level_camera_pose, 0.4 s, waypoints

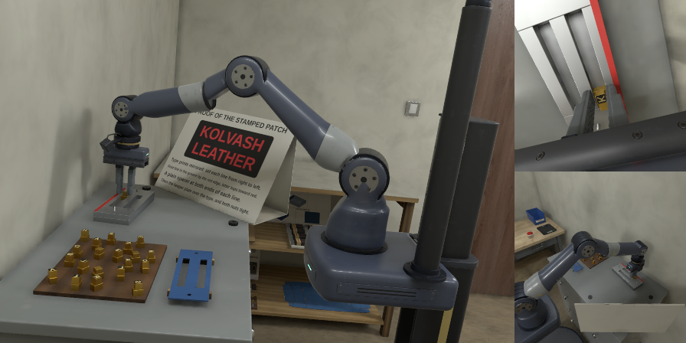R -324 385 1218, -1 100 0, -100 -1 7, 18. Base. Camera 1379, 3 23 97, 99 -11 0
R419596554499600500400499507018 B500500500

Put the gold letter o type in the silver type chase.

R422590545500600500401500516027
